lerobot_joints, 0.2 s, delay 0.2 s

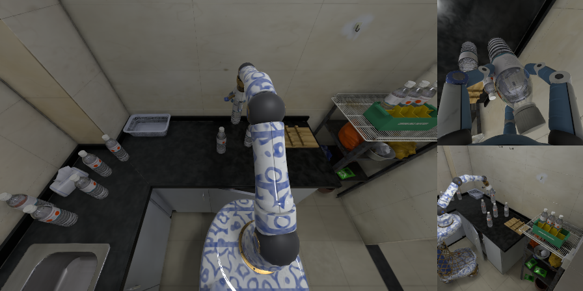R joints -8 44 -9 61 7 51 -1, 745 34 328, 41 1 -91, 91 0 41, 57, tips 0 -38 147, 33 18 146, -31 17 146. Torso joints 583. Base. Head 0 52. Camera 16 151 850, 62 0 -79, 0 -100 0
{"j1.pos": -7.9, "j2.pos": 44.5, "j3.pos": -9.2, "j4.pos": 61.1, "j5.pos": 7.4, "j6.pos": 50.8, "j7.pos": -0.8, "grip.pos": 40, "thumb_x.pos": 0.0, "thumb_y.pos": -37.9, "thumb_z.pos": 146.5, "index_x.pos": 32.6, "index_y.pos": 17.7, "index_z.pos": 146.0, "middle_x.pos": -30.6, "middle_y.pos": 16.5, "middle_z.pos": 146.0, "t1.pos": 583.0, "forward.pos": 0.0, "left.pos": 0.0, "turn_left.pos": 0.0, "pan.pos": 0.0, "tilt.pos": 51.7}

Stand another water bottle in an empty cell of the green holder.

{"j1.pos": -4.6, "j2.pos": 33.6, "j3.pos": -11.0, "j4.pos": 66.5, "j5.pos": 7.0, "j6.pos": 57.1, "j7.pos": -1.0, "grip.pos": 30, "thumb_x.pos": 0.0, "thumb_y.pos": -27.2, "thumb_z.pos": 143.9, "index_x.pos": 19.1, "index_y.pos": 10.7, "index_z.pos": 141.7, "middle_x.pos": -16.6, "middle_y.pos": 12.5, "middle_z.pos": 142.0, "t1.pos": 583.2, "forward.pos": 0.0, "left.pos": -0.1, "turn_left.pos": 0.0, "pan.pos": -0.1, "tilt.pos": 51.6}
